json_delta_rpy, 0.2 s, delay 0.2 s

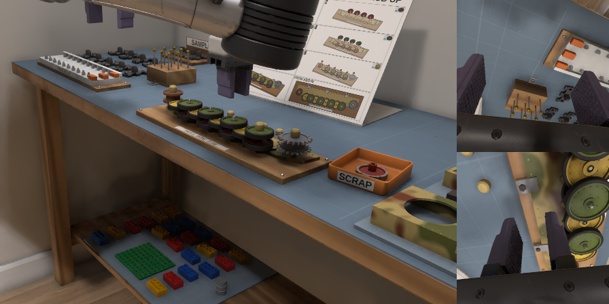R 458 -330 85, 0 0 -100, -98 20 0, 28. L 448 18 181, 0 0 -100, 0 100 0, 94. Base. Camera -296 -888 323, 74 56 -37, 61 -79 4

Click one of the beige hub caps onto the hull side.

{"right": {"position": {"x": 24.3, "y": 19.6, "z": -18.1}}}
